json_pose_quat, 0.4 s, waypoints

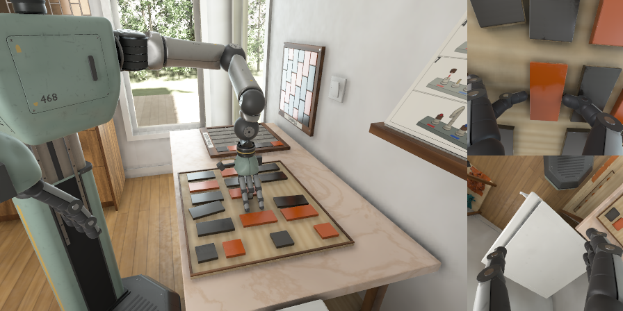R 469 -291 290, 0 0 -100, 0 100 0, 126, tips 0 -75 145, 23 74 147, 0 74 147, -23 74 147. L 438 319 14, 0 1 -100, -69 72 0, 52, tips 0 35 131, 23 -100 132, 0 -35 134, -23 -102 129. Base. Camera 782 -355 520, -45 78 -44, 87 50 0
{"right": {"position": [0.469, -0.291, 0.290], "rotation": [0.001, 0.000, -1.000, 0.000], "gripper": 0.126, "thumb": [0.000, -0.075, 0.145], "index": [0.023, 0.074, 0.147], "middle": [0.000, 0.074, 0.147], "ring": [-0.023, 0.074, 0.147]}, "left": {"position": [0.438, 0.319, 0.014], "rotation": [0.001, -0.374, 0.928, 0.003], "gripper": 0.052, "thumb": [0.000, 0.035, 0.131], "index": [0.023, -0.100, 0.132], "middle": [0.000, -0.035, 0.134], "ring": [-0.023, -0.102, 0.129]}, "base": [0.000, 0.000, 0.000]}

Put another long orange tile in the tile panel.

{"left": {"position": [0.437, 0.319, 0.012], "rotation": [0.001, -0.374, 0.927, 0.001], "gripper": 0.030, "thumb": [0.000, 0.032, 0.130], "index": [0.023, -0.103, 0.128], "middle": [0.000, -0.028, 0.131], "ring": [-0.023, -0.102, 0.130]}}
